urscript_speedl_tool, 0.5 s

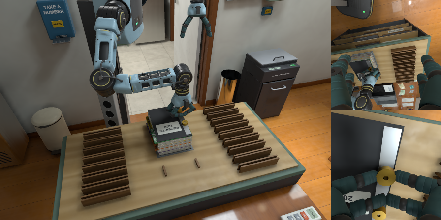R 61 665 737, 0 100 0, 91 0 41, 18, tips 19 -17 109, 19 17 109, -19 6 103, -19 -6 103. L 140 396 1025, 1 97 -23, 100 0 6, 112, tips 19 66 131, 19 -66 131, -19 -66 131, -19 66 131. Base. Camera 768, -1 65 76, 100 2 0

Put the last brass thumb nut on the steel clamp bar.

speedl(in_tool([0.019, -0.031, 0.001, -0.01, 0.02, 2.10]), a=5) # right
rq_move(248) # right
set_thumb([0.000, 0.000, 0.000]) # right
set_index([0.000, 0.000, 0.000]) # right
set_middle([0.000, 0.000, 0.000]) # right
set_ring([0.000, 0.000, 0.000]) # right
speedl(in_tool([0.000, 0.000, 0.000, 0.00, 0.00, 0.00]), a=5) # left
rq_move(0) # left
set_thumb([0.000, 0.000, 0.000]) # left
set_index([0.000, 0.000, 0.000]) # left
set_middle([0.000, 0.000, 0.000]) # left
set_ring([0.000, 0.000, 0.000]) # left
set_base([0.000, 0.000, 0.000])
